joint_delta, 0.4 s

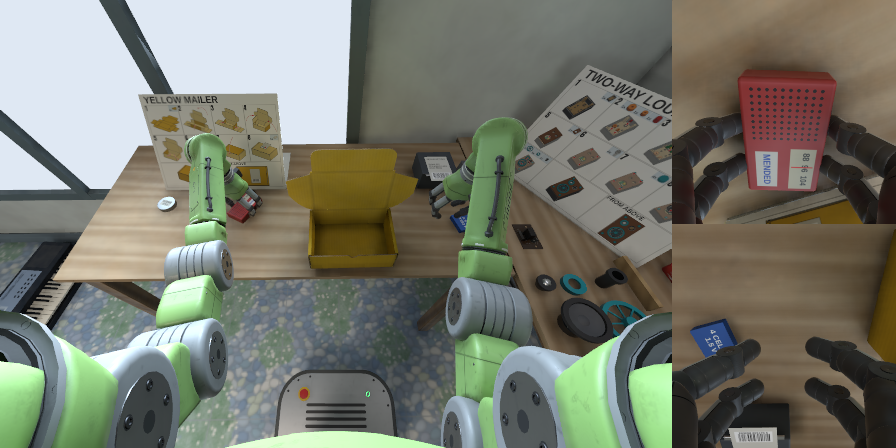R joints 14 -9 87 39 57 -141 -50, 542 -297 136, 15 0 -99, -3 100 0, 34, tips 18 -25 146, 18 25 147, -18 25 147, -18 -25 147. L joints 13 25 37 39 45 -116 -90, 648 300 20, 14 -7 -99, 45 89 0, 56, tips 18 36 147, 18 -36 147, -18 -36 147, -18 36 147. Torso joints 656. Base. Head 0 55. Camera 106 0 691, 57 0 -82, 0 -100 0

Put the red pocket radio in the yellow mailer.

R500499501501500500500501t500500500i500500500m500500500r500500500 L501491528502517470518484t500463486i500551476m500551476r500448476 B500500500
